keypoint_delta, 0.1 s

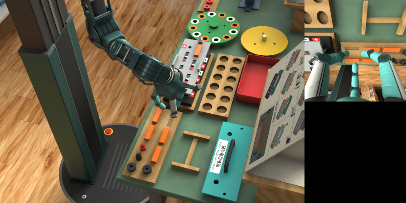R -16 1018 896, 1 100 1, -76 1 -65, 36, tips 0 -27 153, 23 13 153, -23 13 153. Base. Camera 1114, -6 74 67, 100 8 0

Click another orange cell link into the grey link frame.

R487525461502500501495499495t500500500i500500500m500500500 B500500500
